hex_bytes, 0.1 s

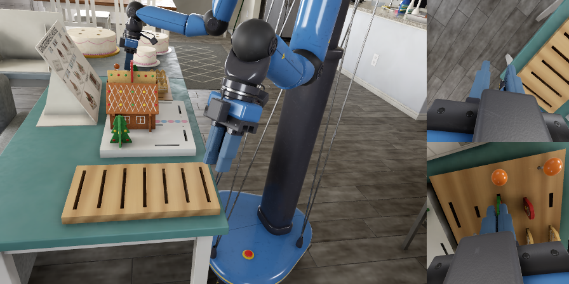R -320 438 1329, -17 98 -4, -19 0 98, 7. L 38 332 500, -19 94 -28, -63 10 77, 26. Base. Camera 549, 5 50 86, 100 -9 0

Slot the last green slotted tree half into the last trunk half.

835798769800800800EA7800800800800800800B95800800800
